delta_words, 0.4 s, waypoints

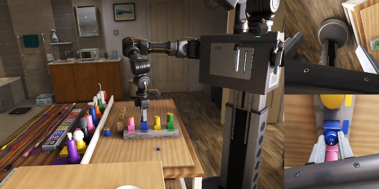R -14 467 1044, 1 100 0, 25 0 -97, 26. L 376 147 692, 0 100 0, -80 0 59, 110. Base. Camera 580, -2 30 95, 100 5 0

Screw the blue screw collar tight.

R right 0 cw 55 close 10 L right 0 B500500500
